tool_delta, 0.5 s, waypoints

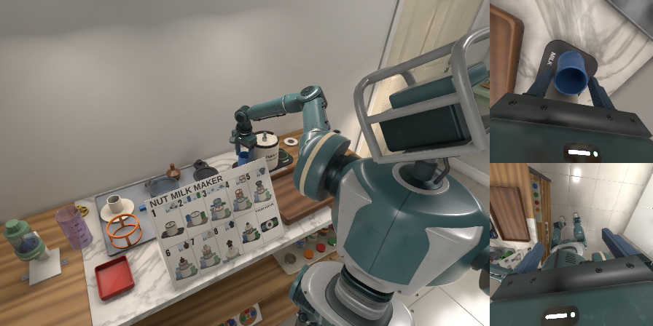R 634 315 591, 0 100 0, 75 0 -66, 110. L -1 785 1055, 1 100 0, -71 0 71, 68. Base. Camera 1734, 0 62 79, 100 0 0

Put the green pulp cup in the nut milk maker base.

R500500500 L542486440500500500510 B500500500
